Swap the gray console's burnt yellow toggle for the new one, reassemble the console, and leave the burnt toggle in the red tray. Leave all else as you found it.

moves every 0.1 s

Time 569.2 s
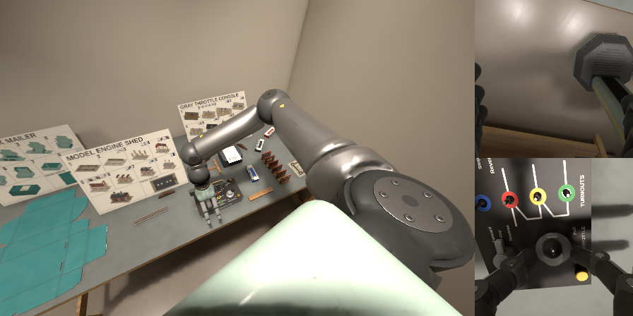C549 R465674330500600500540500408031t500475645i523599632m500523647r477601631e526567350 L363595213501600500582500558126t500576645i523426647m500426647r477426647e412488162 E466549

hold
Rr500504496
Rr500504496
R501497499r500504496
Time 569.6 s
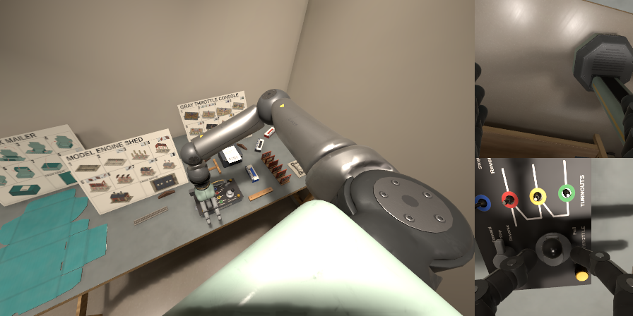C549 R465674329500600500540500408031t500475645i523602629m500523647r477598633e526567350 L363595213501600500582500558126t500576645i523426647m500426647r477426647e412488162 E466549

R501486499e500490501
R502474500e502481502
R506465502
R513461505t500499500m500501500r500507494
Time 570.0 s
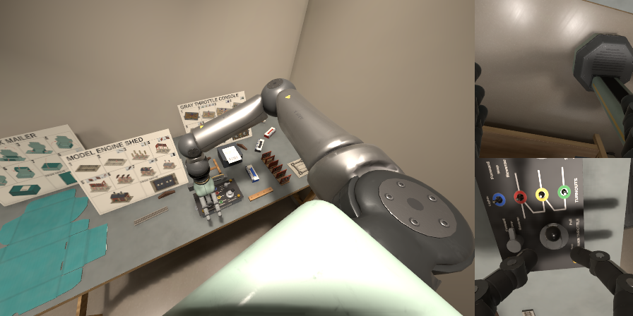C549 R467662330500600500540500408031t500475645i523602629m500523647r477598633e528561351 L363595213501600500582499558126t500576645i523426647m500426647r477426647e412488162 E466549

R524460510t500495500m500505500
R534460515t500492500m500508500r500504496e537465503
R538460516t500489500m500511500e538462499
R537461516t500488500m500512500e538461495
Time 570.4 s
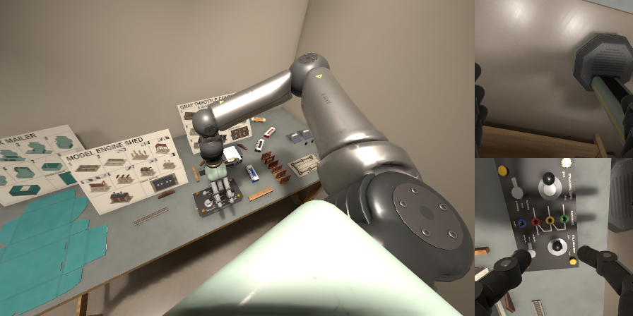C549 R481645336500600501540501408047t500467645i523602629m500532647r477600632e543547352 L363595213501600500582500558126t500576645i523426647m500426647r477426647e411488162 E466549

R531468513t500488500m500511500r500503497e533471494
R523476509r500504496
R512487505r500504496
R504495502r500504496
